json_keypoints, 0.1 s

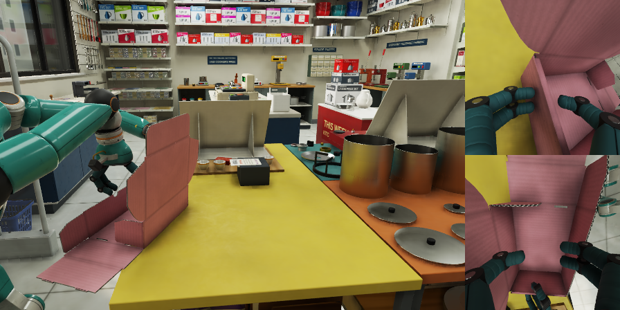R 503 -63 935, 8 13 -99, -96 29 -4, 48, tips 0 -33 129, 12 32 131, -12 32 130. L 603 92 871, 29 -71 -65, -63 -65 43, 32, tips 0 30 130, 12 -19 129, -12 -19 130. Base. Camera 714 -809 1254, 9 95 -29, 100 -10 0
{"right": {"points": [493.3, -78.2, 1053.2, 535.2, -72.7, 935.8, 470.0, -52.7, 933.3], "thumb": [0.0, -33.2, 129.4], "index": [11.5, 32.0, 130.6], "middle": [-11.5, 32.2, 130.5]}, "left": {"points": [568.3, 176.7, 949.1, 586.4, 75.2, 882.5, 618.9, 108.5, 860.4], "thumb": [0.0, 30.1, 130.1], "index": [11.5, -18.6, 129.5], "middle": [-11.5, -18.6, 129.5]}, "base": [0.0, 0.0, 0.000]}

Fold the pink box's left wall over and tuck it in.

{"right": {"points": [492.9, -79.3, 1051.3, 534.3, -74.3, 933.8, 469.1, -54.9, 931.3], "thumb": [0.0, -33.8, 129.0], "index": [11.5, 32.4, 130.4], "middle": [-11.5, 31.9, 130.4]}, "left": {"points": [568.3, 176.8, 947.4, 587.0, 76.5, 879.5, 618.4, 109.5, 858.1], "thumb": [0.0, 29.1, 131.2], "index": [11.5, -18.6, 128.5], "middle": [-11.5, -18.6, 128.5]}, "base": [-0.1, 0.0, 0.000]}
